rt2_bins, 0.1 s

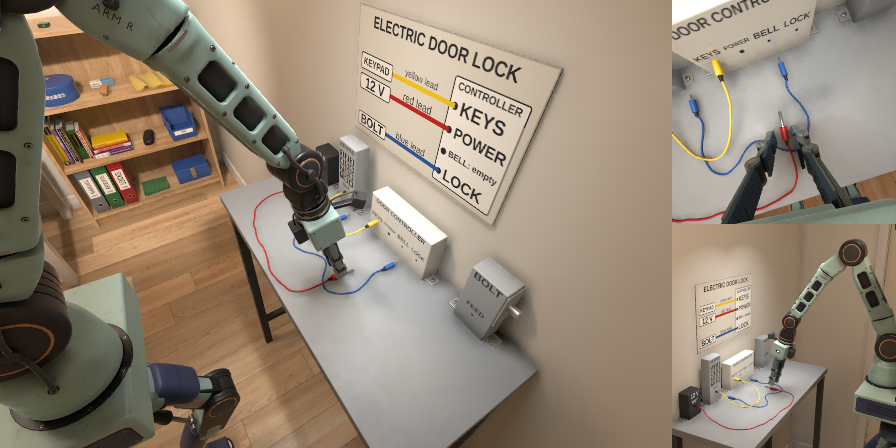R 478 61 54, 25 0 -97, -1 -100 0, 28. Base. Camera 260 -351 615, 34 64 -69, 89 -46 0

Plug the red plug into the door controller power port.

0 128 128 128 128 128 128 204 128 128 128
